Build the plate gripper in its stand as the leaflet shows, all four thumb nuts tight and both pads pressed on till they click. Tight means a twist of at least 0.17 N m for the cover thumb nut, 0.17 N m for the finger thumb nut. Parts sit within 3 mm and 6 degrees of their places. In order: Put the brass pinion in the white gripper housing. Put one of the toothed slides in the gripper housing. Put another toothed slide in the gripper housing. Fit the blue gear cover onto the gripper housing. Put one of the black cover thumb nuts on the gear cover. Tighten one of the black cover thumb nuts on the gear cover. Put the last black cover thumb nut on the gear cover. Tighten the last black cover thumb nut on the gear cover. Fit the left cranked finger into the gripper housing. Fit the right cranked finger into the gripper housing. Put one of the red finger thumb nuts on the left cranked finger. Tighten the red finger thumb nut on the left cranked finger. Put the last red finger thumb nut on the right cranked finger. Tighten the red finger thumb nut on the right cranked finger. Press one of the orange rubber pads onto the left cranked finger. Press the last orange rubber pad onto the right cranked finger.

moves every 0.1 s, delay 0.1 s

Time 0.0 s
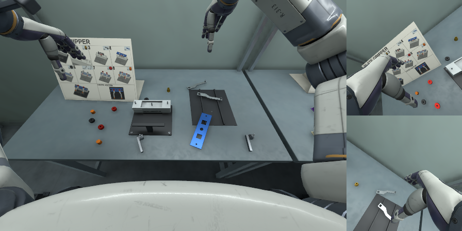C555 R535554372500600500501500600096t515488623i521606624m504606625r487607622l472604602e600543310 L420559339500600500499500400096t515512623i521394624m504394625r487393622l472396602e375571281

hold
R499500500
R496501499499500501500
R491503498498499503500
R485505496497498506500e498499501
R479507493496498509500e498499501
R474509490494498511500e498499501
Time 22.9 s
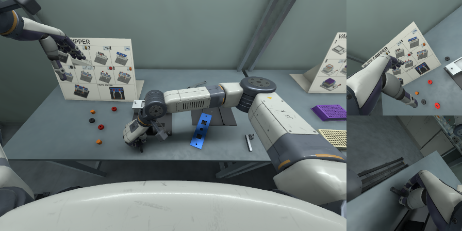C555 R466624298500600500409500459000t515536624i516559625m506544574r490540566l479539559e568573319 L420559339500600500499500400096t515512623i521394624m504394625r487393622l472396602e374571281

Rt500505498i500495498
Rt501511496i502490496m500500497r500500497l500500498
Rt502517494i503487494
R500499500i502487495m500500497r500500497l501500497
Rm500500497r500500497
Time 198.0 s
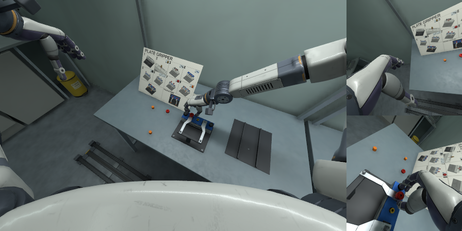C555 R529635347500600501412500547031t515524624i524570625m506570625r490540566l479539559e603531306 L420559339500600500499500400096t515512623i521394624m504394625r487393622l472396602e375571281

R500500499500489500500
R501500500500488500500
R500500500500480499500e521546492
R499500500500471499500e516556494
R501500500500464500500e506556497
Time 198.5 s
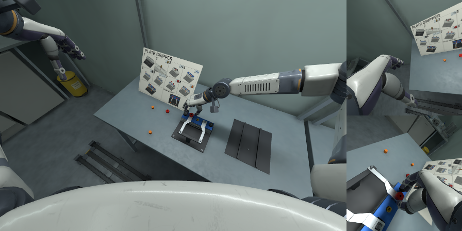C555 R528635346501600500403501524031t515524624i524570625m506570625r490540566l479539559e611546303 L420559339500600500499500400096t515512623i521394624m504394625r487393622l472396602e374571281

R501500500500456501500
R501501500500449500500
R498500500500444500500
R498500500500442499500
R498501500499442499500e451505526
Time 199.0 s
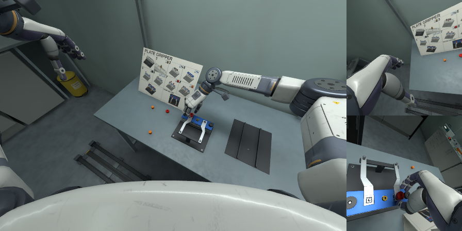C555 R529635346500600501417500445031t515524624i524570625m506570625r490540566l479539559e605565307 L420559339500600500499500400096t515512623i521394624m504394625r487393622l472396602e374571281

R499504500500444499500
R500507501500460499500
R500509500
R501508500
hold
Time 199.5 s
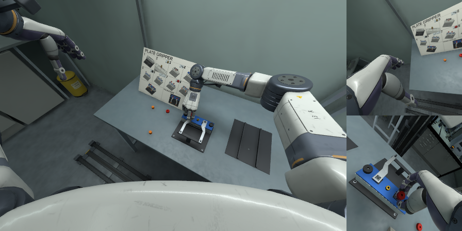C555 R529637346500600500468500405031t515524624i524570625m506570625r490540566l479539559e588568316 L420559339500600500499500400096t515512623i521394624m504394625r487393622l472396602e375571281

hold
hold
hold
R500500500500499500500t500505500i500495500m501495500
R500500500
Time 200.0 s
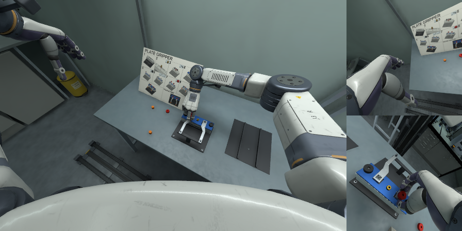C555 R529638346500600500468500405030t515524624i524569625m506569625r490540566l479539559e587568316 L420559339500600500499500400096t515512623i521394624m504394625r487393622l472396602e375571281

Ri500495500m500495500
Rt500499500i500495500m500495500
Rt500499500i500495500m500495500
Ri500494500m500495500
Ri500496500m500499500
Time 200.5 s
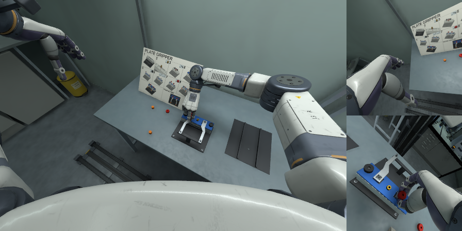C555 R529638346500600500468500405021t515526624i524562626m507562626r490540566l479539559e587569316 L420559339500600500499500400096t515512623i521394624m504394625r487393622l472396602e374571281

Rt501506499i499498499m500498499
Rt501512497i499497498m500496498r500500497l500501498
Rt501516496i498494497m499494497l501500497
R500500500500508500500r500500497l501500497e505497499
R499500500500529500500i499492498m499493497r500500497l501500498
R499500500500547500500l500500498e539499483
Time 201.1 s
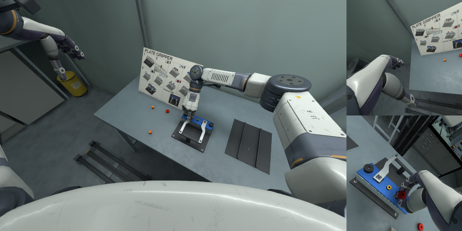C555 R529638346500600500465500406017t515528624i523560625m506561625r490540563l479539557e587568316 L420559339500600500499500400096t515512623i521394624m504394625r487393622l472396602e374571281

R500500499500556500500r500500497l500500498
R500500499501557500500m500494498l500500498e547494474
R500500499501558501500r500501497l500501498
R500500499501554501500e536485476
R500500499500545501500e523478485
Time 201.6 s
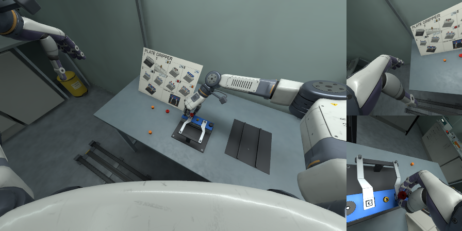C555 R528638346502600501405502470017t514528624i524559625m506561625r490540559l479540553e608566305 L420559339500600500499500400096t515512623i521394624m504394625r487393622l472396602e374571280

R500500500500537501500t503514496i498494498r500501498l500501498
R501501501501534500500e507473496
R501501500501531500500t503513497e499471501
R500500499500527500500t503514496r499501499l500501499e496472503
R500500499499525500500
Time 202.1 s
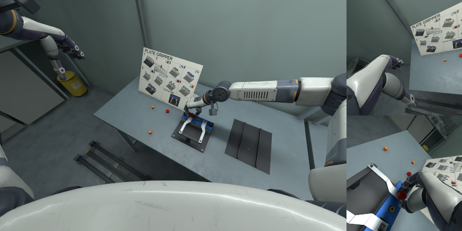C555 R529639346501600501409500541017t514528624i523560625m506561625r490542556l478541551e614552302 L420559339500600500499500400096t515512623i521394624m504394625r487393622l472396602e374571280

R500501499500525500500r500501499
R500501500500528500500m500493497
R500501500500535500500
R501501500500543500500e497530501
R501501500501550500500
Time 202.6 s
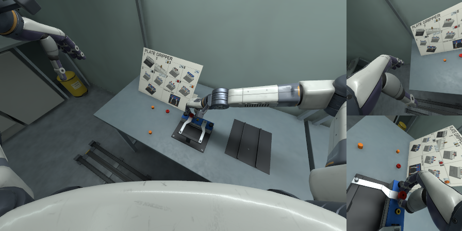C555 R528638346501600500434500575017t514529624i523560625m506561625r490543556l478542550e615557300 L420559339500600500499500400096t515512623i521394624m504394625r487393622l472396602e374571280

R500501500501555500500e477526516
R500500500500557500500
R500501499500559500500e458522525
R500501499499559499500
R499500499499559499500e452522521
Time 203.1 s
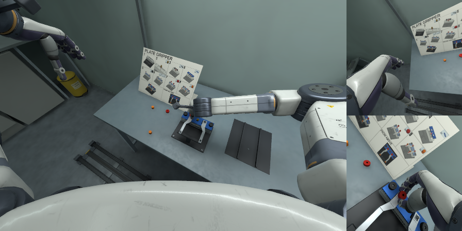C555 R529638346499600501520499598017t514529624i523560625m506561625r490543556l478542550e604569307 L420559339500600500499500400096t515512623i521394624m504394625r487393622l472396602e374571281

R499501498499558499500e452509520
R499501498499557499500e454491520
R499500498499542499500e466486515
R499500498499521499500
hold
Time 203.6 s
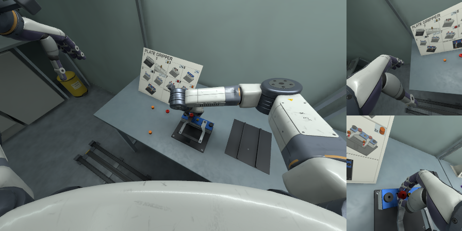C555 R529638346500600502591500542017t515529624i523561626m506561625r490543556l478542550e583571316 L420559339500600500499500400096t515512623i521394624m504394625r487393622l472396602e374571281

Rt502513497i499491497
hold
Rt501509498i499494498m500495498
R500498498t500502500i499499500m500499500e500494501
R500495499499494500500t500499500i499502500m500502500e500482503
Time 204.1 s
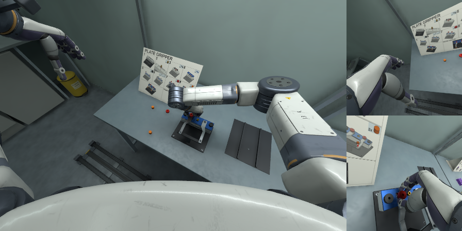C555 R529638346500600501593499538017t515529624i524561626m506561625r490543556l478542550e582571317 L420559339500600500499500400096t515512623i521394624m504394625r487393622l472396602e374571281

R500491500499474500500t500497500i499504500m500504500e512473500
R500489501499455500500t500494500i500509500m500508500r500500501l500500501e525470495
R501492501499444500500t500494500i500508500m500508500r500499503l500498503e537477488
R501497500500443500500t500498500i500505500m500505500r500497505l501497504
R501500500500443500500r500498506l500499504
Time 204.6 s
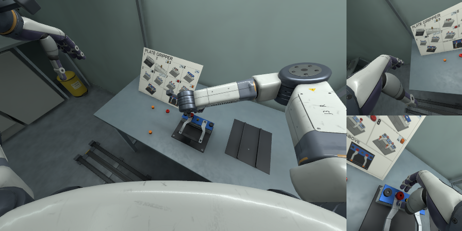C555 R529635347500600500553500585033t515522624i523570626m506570626r490542558l478541552e591560316 L420559339500600500499500400096t515512623i521394624m504394625r487393622l472396602e375571281

R500500500500442500500i500499500l501500503e544486475
R500500501500443500500t500501500l500500502e539484475
R500499501500444500500r500500502l500500502e533479477
R500500500500446501500r500500502l500500502
R500500500499450501500r500500502e504467493
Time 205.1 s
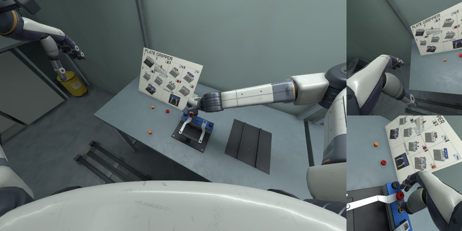C555 R528635346502600500449501586031t515524624i523570626m506570625r490540564l478540557e612550303 L420559339500600500499500400096t515512623i521394624m504394625r487393622l472396602e374571281

R500500501500464501500r500500502l501500502
R500498503501478501500
R500500501500487501500
R500500501499489501500l500499501
R500500501499490500500e477472508
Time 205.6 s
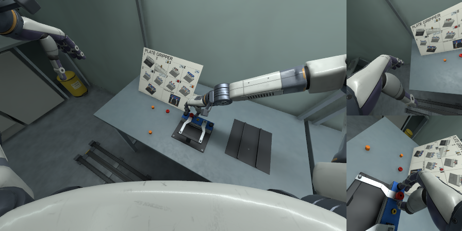C555 R529635346500600501420500559031t515524624i523570626m506570625r490540566l479540559e609539303 L420559339500600500499500400096t515512623i521394624m504394625r487393622l472396602e375571281

R501499502500490499500e480477506
R500500501500490500500
R499500501500490500500
R500500500500489500500
R501500499500489500500
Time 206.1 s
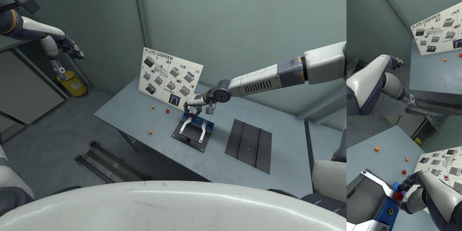C555 R528634347501600500410500544031t515524624i523570626m506570625r490540566l479539560e604532306 L420559339500600500499500400096t515512623i521394624m504394625r487393622l472396602e375571281

R501501499500484500500e521539493
R499500500500475500500e519553493
R500500500500467500500e512557495 Le500500500
R501500500500460500500e499548501
R501500501500452500500
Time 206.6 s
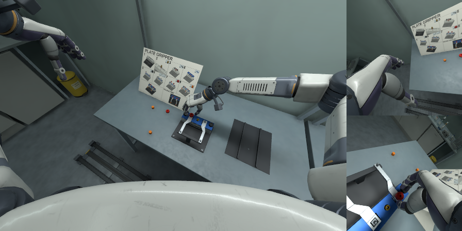C555 R528635346501600501400501505031t515524624i523570626m506570625r490540566l479539560e613555302 L420559339500600500499500400096t515512623i521394624m504394625r487393622l472396602e374571281

R500500500499446500500
R498500500499443500500e458511526
R498501500500442500500
R498502500500441499500e449501525
R500506500500450499500
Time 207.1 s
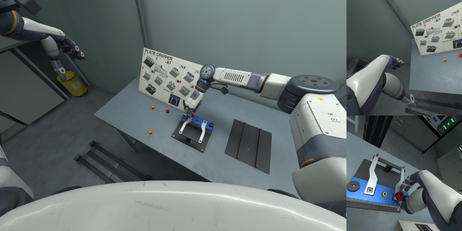C555 R528635346499600500446500416031t515524624i523570626m506570625r490540566l479539560e593566314 L420559339500600500499500400096t515512623i521394624m504394625r487393622l472396602e374571281

R500508501500471498500
R501510500
R501506500
hold
hold
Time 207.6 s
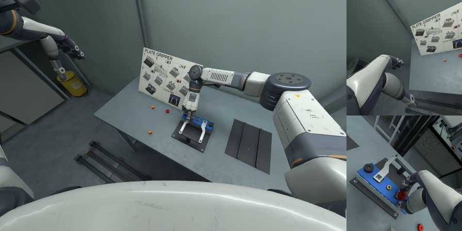C555 R528638346500600500469500405031t515524624i523570626m506570625r490540566l479539560e586567316 L420559339500600500499500400096t515512623i521394624m504394625r487393622l472396602e374571281

hold
Rt500503500i500495500m500496500
Rt500505500i500494500m500495500
Ri500493500m500495500
Rt500504500i500493500m500495500
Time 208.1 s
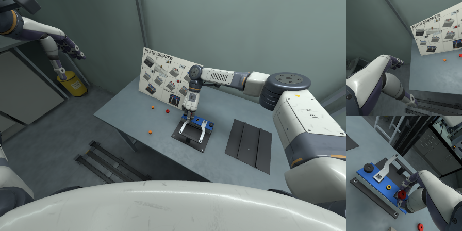C555 R528638346501600500469500405024t515527624i523565626m506567626r490540566l479539560e586567316 L420559339500600500499500400096t515512623i521394624m504394625r487393622l472396602e374571281

Rt500499500i500496500m500495500
Rt500499500i500499499m500495500
Rm500494500
Rt500502499i500496499m500499499
Rt500509498i499494499m500498498r500500499l500500499
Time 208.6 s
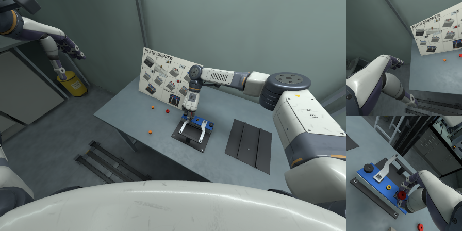C555 R528638346501600500469500405021t515526625i524562625m506561626r490540566l479539560e586567317 L420559339500600500499500400096t515512623i521394624m504394625r487393622l472396602e374571281

Rt500511498i499493499m500497498r500500497l501500497
R500500500500501501500t501511497m500496498
R500501499500518501500t501511497i499493498r500500497l501501497e516499494
R500501498501540501500m500495498r500500497l501501497
R501501498500555500500t502512498e548499478
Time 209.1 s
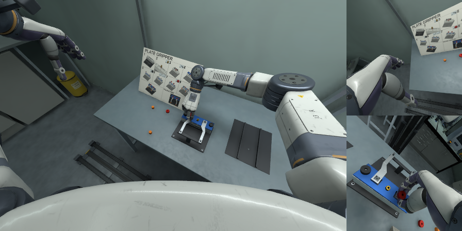C555 R529639346500600501446501416018t514527624i524560626m506560625r490540562l479540556e593567314 L420559339500600500499500400096t515512623i521394624m504394625r487393622l472396602e375571280

R501501498500558501500t503514497i498493498r500500497l500500498
R501501499500558501500t504515496i498493497m499495498r500500497l500500498e546491473
R501501499500557501500t505516496l500500498
R500500499500549501500t505515496m500494498r499501498l500501498e528481481
R500500499500539501500i499492498e515477490
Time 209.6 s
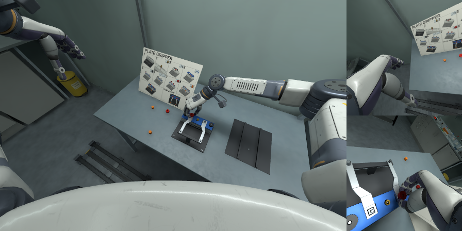C555 R529638346501600500401501490017t513528624i523560625m506560625r491540558l479540553e610564304 L420558339500600500499500400096t515512623i521394624m504394625r487393622l472396602e374571281

R500501500501533501500
R500501500501531500500r500501499l500501499
R500501499500527500500e494467504
R500501499500524500500
R500501498499523500500r500502499
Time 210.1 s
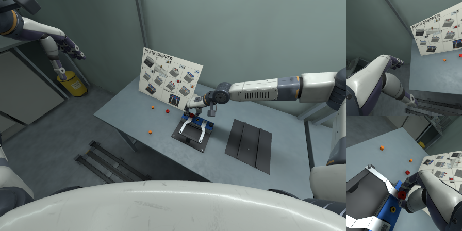C555 R529639346500600501410500543017t514528624i524560626m506561625r490541557l478541551e613551302 L420559339500600500499500400096t515512623i521394624m504394625r487393622l472396602e374571281

R500501498500522500500
R500501499500524500500
R500502499500533500500e507530495 Le500499500
R500502499500542500500
R500502500500549500500
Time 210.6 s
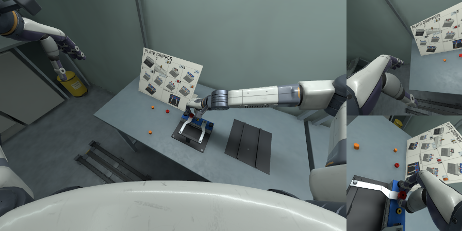C555 R529639346499600500445499584017t514528624i524560626m506561625r490543556l478542551e615558300 L420559339500600500499500400096t515512623i521394624m504394625r487393622l472396602e374571280

R500502500500555500500t506514497i498491497e477528516
R500501499500557500500
R499501499500558499500e458521526
R499501499499558499500
R499501498499558499500e453522521
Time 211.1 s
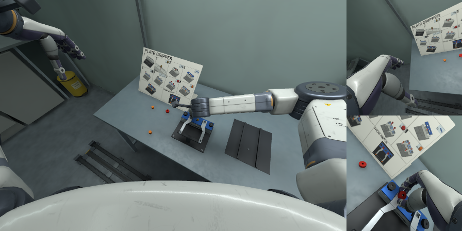C555 R529638346499600501529499596017t515528624i524560626m506561625r490543556l478541551e604568307 L420558339500600500499500400096t515512623i521394624m504394625r487393622l472396602e374571281

R499502498499558499500e453513519
R499502498499558499500e454494520
R498501498499544499500e464485516
R498500498499522499500
hold
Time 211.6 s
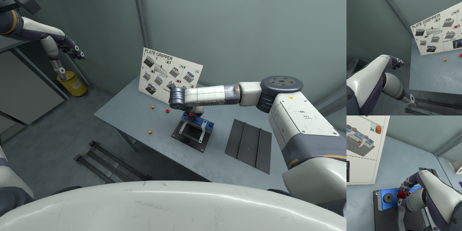C555 R529638346499600502592500538017t517529624i524561626m506561625r490543556l478541551e584570317 L420559339500600500499500400096t515512623i521394624m504394625r487393622l472396602e374571281

hold
Rt502513496i498489496
Rt501510497i499492497m500496498
R499499499t500503499i500498499m500499499e499496501
R499497499499495500500t500499500i500501500m500502500e498485503
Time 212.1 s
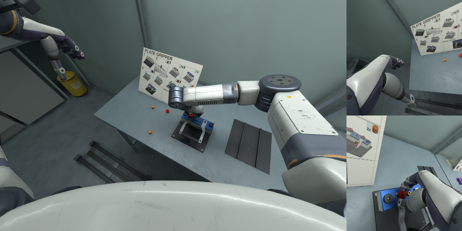C555 R529638346500600501593500537017t517528624i525561626m507561625r490543556l478541551e582570317 L420559339500600500499500400096t515512623i521394624m504394625r487393622l472396602e374571280

R499492500499476500500t500497500i499503500m500503500e508473501
R500489502500456500500t500495500i500506500m500506500e524470495
R501491501500445500500t499493500i500509499m500508500r500499502l501498503e537476488
R501497500500443499500t498498500i499507500r500498506l500498505e543486483
R501499500500442499500i499503500m500503500r500498504l500499504
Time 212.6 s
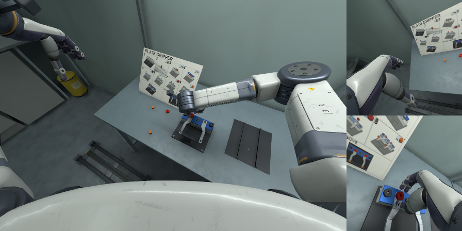C555 R529636346499600500555500583032t517522624i525569625m507569625r490542557l479540552e590559316 L420559339500600500499500400096t515512623i521394624m504394625r487393622l472396602e374571280

R501500501500443500500r500497504l500500502e543485476
R500500501500443500500i500499500r500498503l500500502
R500500500500443500500r500499503e532480477
R500500500500443500500
R500499500500447501500r500500502l501500502e504464492
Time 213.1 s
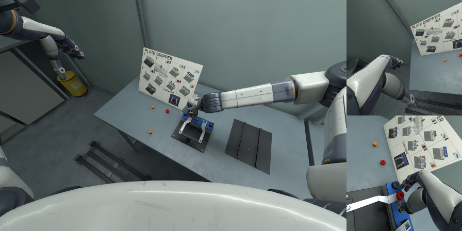C555 R529635346501600500460501592032t515523624i524570626m507570625r490539564l478540557e609551305 L420558339500600500499500400096t515512623i521394624m504394625r487393622l472396602e374571281

R500499502501463502500r500500502
R500498503501481501500
R500500501500489500500r500501501l500500501
R501500501500491500500
R500501500499491500500
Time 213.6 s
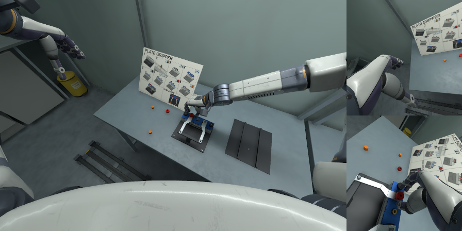C555 R529635346500600501421500562032t515523624i524570626m507570625r490540566l479539559e608538304 L420558339500600500499500400096t515512623i521394624m504394625r487393622l472396602e374571281

R500500500499492500500
R500499502500492500500e482481505
R501500501500492500500e494494502
R500501501500491500500
R499501499500491500500
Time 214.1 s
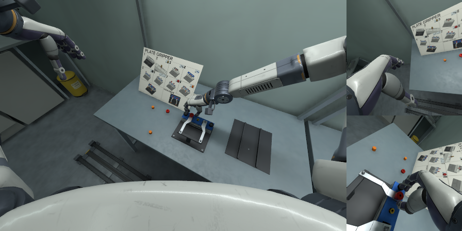C555 R529635346500600500413500550032t515523624i524570626m507570625r490540566l479539559e601529306 L420559339500600500499500400096t515512623i521394624m504394625r487393622l472396602e375571281

R501500499500491500500
R501499500500491500500
R500500500500489500500e519533493
R499500500500480500500e518546493
R500501500500470500500e514554494 Le500499500
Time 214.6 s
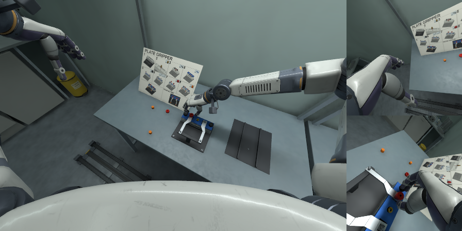C555 R528635346500600500406500533032t515523624i524570626m507570625r490540566l479539559e610542304 L420559339500600500499500400096t515512623i521394624m504394625r487393622l472396602e374571281

R501500500500464500500e505553497
R501500500500456500500
R500500500500449500500
R498499501500443500500
R498500500500442500500e454509527
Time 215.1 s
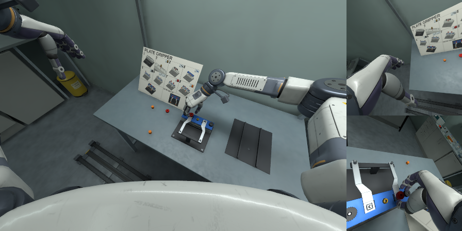C555 R529634346500600500408500461032t515523624i524570626m507570625r490540566l479539559e609564305 L420558339500600500499500400096t515512623i521394624m504394625r487393622l472396602e374570281

R498502500500442499500
R499504500501444499500e451499523
R500508500500462499500
R500509501500483499500
R501508500
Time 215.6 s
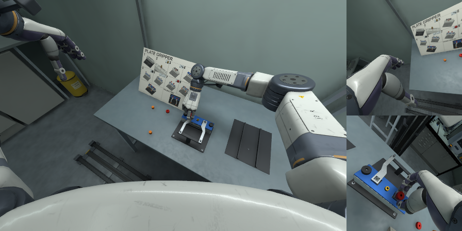C555 R529637346499600500467499406032t515523624i524570626m507570625r490540566l479539559e589568316 L420559339500600500499500400096t515512623i521394624m504394625r487393622l472396602e374571280

R501504500
hold
hold
hold
hold
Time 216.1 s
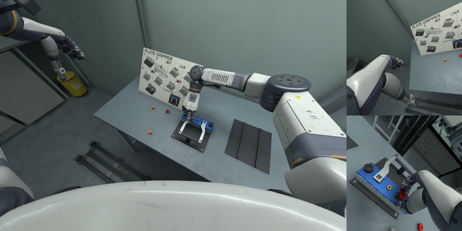C555 R529639346499600500468500405032t515523624i524570626m507570625r490540566l479539559e587569316 L420559339500600500499500400096t515512623i521394624m504394625r487393622l472396602e374571280

Rt500505500i500494500m500495500
hold
Rt500505500i500494500m500495500
Rt500505500i500494500m500495500
Rt499500500i500494500m500495500
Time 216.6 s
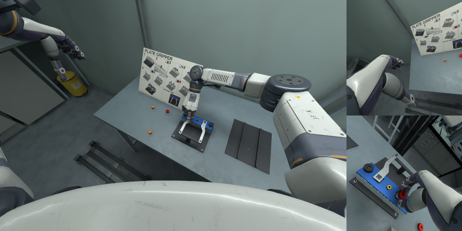C555 R528639346500600500468500405022t515528625i524564626m507565625r490540566l479539559e587568316 L420559339500600500499500400096t515512623i521394624m504394625r487393622l472396602e374571280

Rt500499500m500495500
Rt500503499m500499499
Rt501511497i499496498m499498498r500500499l500500499
Rt501517496i499494498m499496498r500500497l500500497
Rt501517495i499493497m500495498l501500497
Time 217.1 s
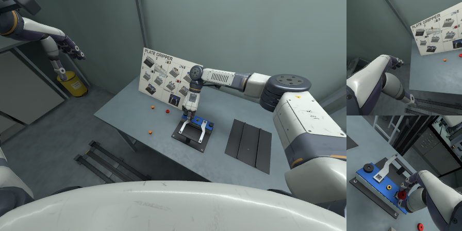C555 R529639346500600500468500405018t515528624i524561626m506562625r490540565l478540559e587568316 L420559339500600500499500400096t515512623i521394624m504394625r487393622l472396602e374571280

R500500499500502500500i498492497r500500497
R500500499500520500500t501515496i498491497m500494498r500500497l501501498
R500500498500541499500t501514496l500500498e534500486
R501500498500554500500r500500497l500500498
R501500498500557501500t502515496r500500497l500500498e549495474
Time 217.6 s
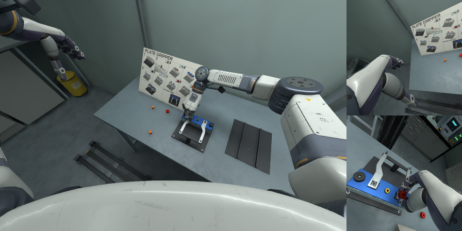C555 R529639346501600501429501430017t514529624i524561625m506562625r491540561l479540555e598568311 L420559339500600500499500400096t515512623i521394624m504394625r487393622l472396602e374571280

R501500499500558501500
R501500499500557500500t504515496i499493498r500501498l500501498
R500500499501548501500e528480481
R500500499501539501500
R500501500501534500500t504515496r499501499l500501499
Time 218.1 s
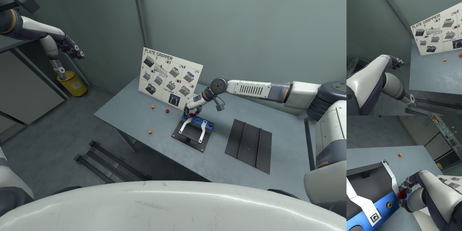C555 R529638346501600500400500505017t514529624i524560626m506562625r491541558l479541552e613563302 L420558339500600500499500400096t515512623i521394624m504394625r487393622l472396602e374570281

R500501500500531500500e503476499
R500500499500528500500e498471502
R500500499500525500500t504515496r500501499
R500501499500524500500
R500501499500525500500
